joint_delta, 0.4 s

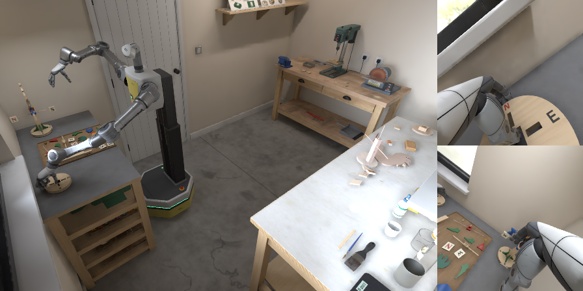R joints 21 107 -2 129 88 -66 48, 522 -430 1285, 0 0 -100, 100 0 0, 104, tips 9 -10 133, 25 112 135, 7 113 135, -11 113 131. L joints 65 28 -80 51 50 -41 55, 859 190 883, 0 0 -100, -100 0 0, 56, tips 12 -13 134, 26 -85 136, 7 -86 135, -11 -47 60. Torso joints 822. Base. Camera 750 1804 2081, -50 -63 -59, -78 62 0

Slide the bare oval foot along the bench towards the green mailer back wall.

R477515515500505516501500 L479555505614465491508485t501473496i499514498m499515496r500500500 B500500500
